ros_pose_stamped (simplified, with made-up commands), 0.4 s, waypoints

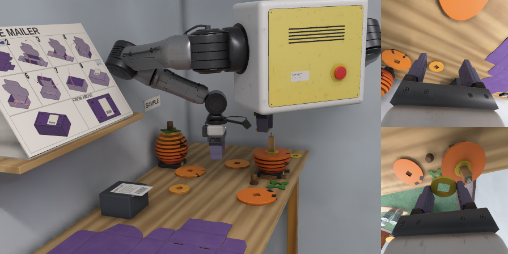R 354 -79 202, 1 0 -100, 73 -68 0, 51. L 294 127 150, 0 0 -100, -88 47 0, 71. Base. Camera -1031 609 592, 93 -27 -24, -29 -95 -5
right_pose: {position: {x: 0.3536, y: -0.0786, z: 0.2017}, orientation: {x: 0.918, y: 0.398, z: 0.004, w: 0.001}}
right_gripper: {position: 0.0507}
left_pose: {position: {x: 0.2938, y: 0.1272, z: 0.1495}, orientation: {x: 0.515, y: -0.857, z: 0.000, w: 0.002}}
left_gripper: {position: 0.0705}
base: {forward: 0.0000, left: 0.0000, turn_left: 0.000}

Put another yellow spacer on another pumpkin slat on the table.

right_pose: {position: {x: 0.2655, y: -0.0202, z: 0.1428}, orientation: {x: 0.753, y: 0.658, z: 0.002, w: 0.000}}
right_gripper: {position: 0.0469}
left_pose: {position: {x: 0.2851, y: 0.1386, z: 0.1283}, orientation: {x: 0.493, y: -0.870, z: -0.001, w: 0.003}}
base: {forward: 0.0001, left: -0.0001, turn_left: 0.000}
